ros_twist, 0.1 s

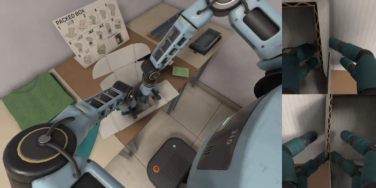R 431 -71 39, 2 5 -100, 25 97 5, 34, tips 19 -25 131, 19 25 131, -19 7 128, -19 -6 128. L 459 45 26, 8 -7 -99, 28 96 -5, 0, tips 18 5 129, 19 -7 126, -19 -27 129, -19 27 129. Base. Camera 209 185 654, 37 -35 -86, -72 -70 -2

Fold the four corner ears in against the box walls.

right_twist: {linear: {x: -0.006, y: -0.010, z: -0.012}, angular: {x: 0.00, y: 0.00, z: 0.38}}
right_gripper: {position: 0.034}
right_thumb: {thumb_x: 0.000, thumb_y: 0.000, thumb_z: 0.000}
right_index: {index_x: 0.000, index_y: 0.000, index_z: 0.000}
right_middle: {middle_x: 0.000, middle_y: 0.000, middle_z: 0.000}
right_ring: {ring_x: 0.000, ring_y: 0.000, ring_z: 0.000}
left_twist: {linear: {x: -0.040, y: 0.007, z: -0.009}, angular: {x: 0.03, y: 0.21, z: 0.47}}
left_gripper: {position: 0.000}
left_thumb: {thumb_x: 0.000, thumb_y: 0.000, thumb_z: 0.000}
left_index: {index_x: 0.000, index_y: 0.000, index_z: 0.000}
left_middle: {middle_x: 0.000, middle_y: 0.000, middle_z: 0.000}
left_ring: {ring_x: 0.000, ring_y: 0.000, ring_z: 0.000}
cmd_vel: {linear: {x: 0.000, y: 0.000}, angular: {z: 0.00}}
